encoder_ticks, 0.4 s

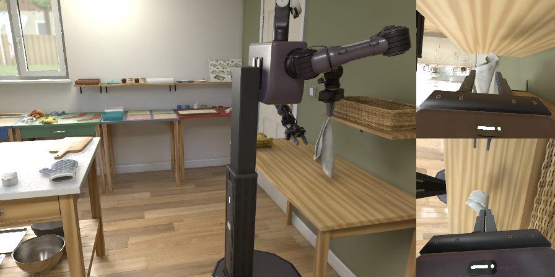R joints 110 35 -99 141 -72 1 97, 312 -53 391, 14 17 -98, 97 15 16, 2. L joints 51 72 -108 98 -12 44 24, 312 182 175, -2 -91 -42, 100 -2 1, 45. Torso joints 932. Base. Camera -589 -1359 676, 21 94 -27, 98 -22 0
3297,2448,922,3652,1234,2065,3153,2,2627,2863,817,3163,1908,2543,2317,45,932,0,0,2048

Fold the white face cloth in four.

3308,2444,915,3651,1239,2070,2947,0,2628,2864,817,3165,1908,2543,2317,45,932,0,0,2048
